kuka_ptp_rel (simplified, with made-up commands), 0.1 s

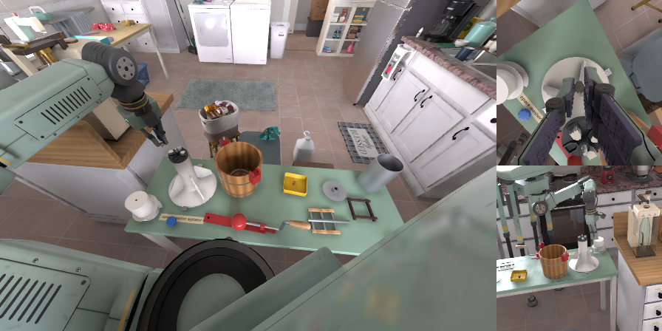R joints -62 109 79 105 76 89 -71, 729 51 839, 16 0 -99, 43 -90 7, 10. Torso joints 496. Base. Camera 224 -34 1219, 56 -28 -78, -45 -90 0

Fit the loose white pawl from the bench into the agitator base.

PTP_REL {A1 -2.47, A2 -1.25, A3 -3.03, A4 3.00, A5 -0.09, A6 -0.78, A7 7.11}
GRIP(5.9)
